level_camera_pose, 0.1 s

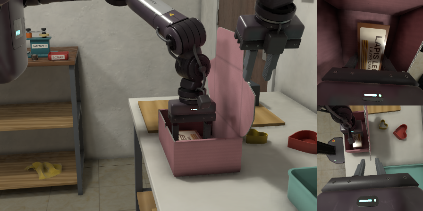R 194 181 791, -6 91 42, 99 0 15, 30. L 80 408 962, 0 100 0, -99 0 -15, 66. Base. Camera 429, 0 30 96, 100 1 0
R549545448494591542599500515030 L520602490500600500401500485066 B500500500

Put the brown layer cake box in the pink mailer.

R548545448 L520602490500600500401500485076
